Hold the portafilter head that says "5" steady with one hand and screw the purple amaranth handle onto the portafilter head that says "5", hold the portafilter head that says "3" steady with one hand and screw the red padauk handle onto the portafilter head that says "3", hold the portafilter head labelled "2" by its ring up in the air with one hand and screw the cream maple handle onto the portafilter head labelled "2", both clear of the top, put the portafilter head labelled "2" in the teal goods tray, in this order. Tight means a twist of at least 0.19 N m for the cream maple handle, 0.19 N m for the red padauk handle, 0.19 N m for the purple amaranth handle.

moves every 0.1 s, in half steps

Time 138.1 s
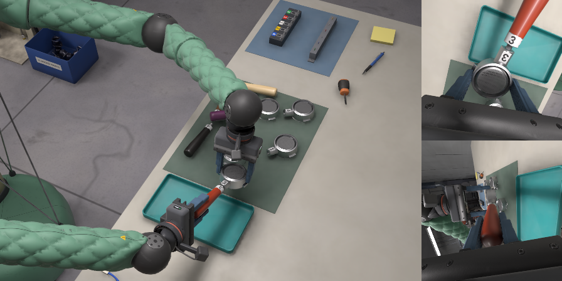C551 R489789433551533579491594466029e340725387 L507800461489598483407496537069e453774579

hold
hold
R496496499502498500500
hold
R496496501
R496496501500498498510
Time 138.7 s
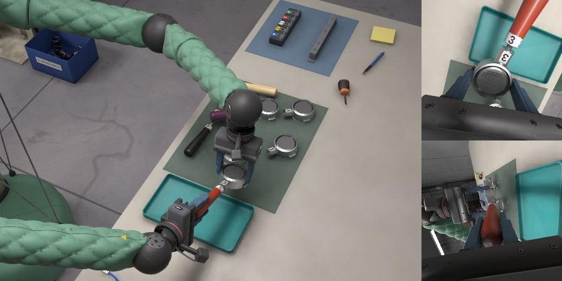C551 R490789433551534579489594467029e341724388 L507800461489598483407496537069e453774579

hold
hold
R496498499502500500500
R496498499499498496500
R496496499484490475500
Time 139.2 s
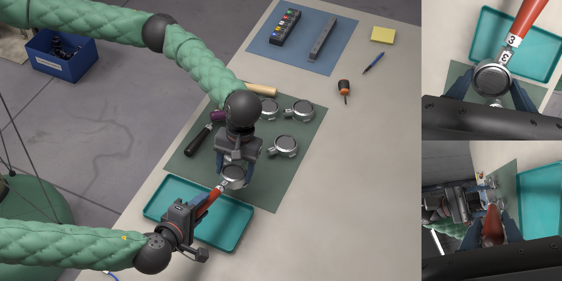C551 R489789433551533579490594467039e341725387 L507800461489598483407496537069e453774579

R496496499468480452500
R496496499455470431500
R496496499446464415500
R496498499443462411500
R496498499439460406500
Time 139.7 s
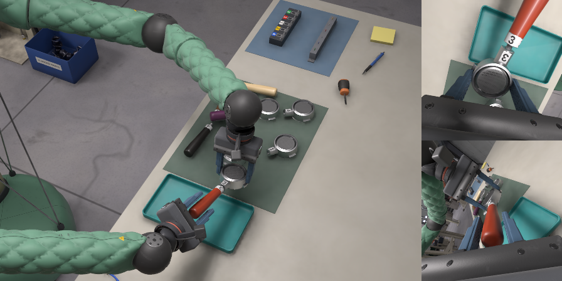C551 R489789433550534580559554440039e338735383 L507800461489598483407496537069e453774579

R496496499439462406500e512558502
R498496502441462406500
R498494502441462408500
R496498499439462406500
R496496499441462408500
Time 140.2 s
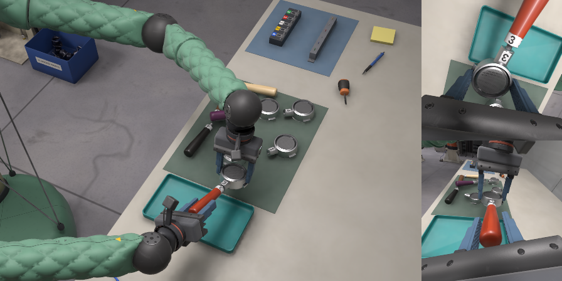C551 R489789433551533579582454467039e335748380 L507800461489598483407496537069e453774579

R496498499439460406500
R498496500439460406500
R498496502441462408500e515558517
R498496502441462406500
R496496501439462406500
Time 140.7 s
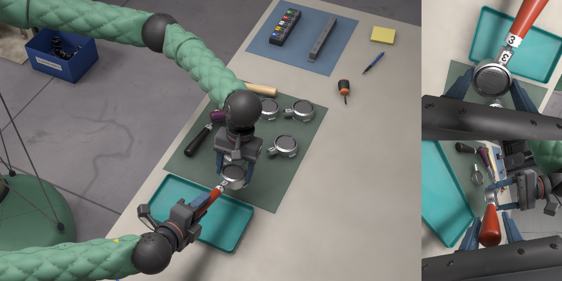C551 R490788433551533579512406532039e334761380 L507800460489598483407496537069e453774579

R496498501441462410500
R498494500441462408500e519550522
R498496502441460406500
R496496501441460408500
R496496499441462408500
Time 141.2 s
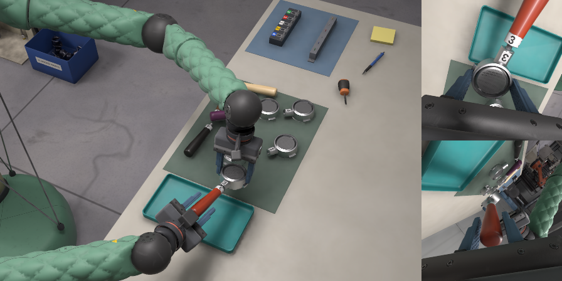C551 R489789433551533580435454561039e334773382 L507800461489598483407496537069e453774578

R496496499439462406500
R498496502441462408500e521540528
R498496502443462411500
R498496502443462411500
R498498500443462411500
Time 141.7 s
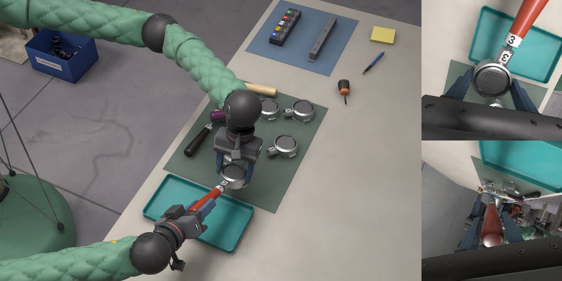C551 R489789433551533579420553529039e334784386 L507800461489598483407496537069e453774579

R496494499444464413500
R496496501444464413500e522526526
R496496501447466420500
R498494500456472436479
R498496500473482459500
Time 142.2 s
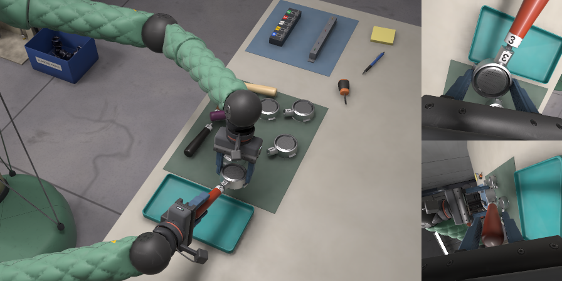C551 R489789433551534579491594466039e336791389 L507800461489598483407496537069e453774579

R496496499491494484500
hold
R496496499
R498496500511508516500
R498496500527518541500
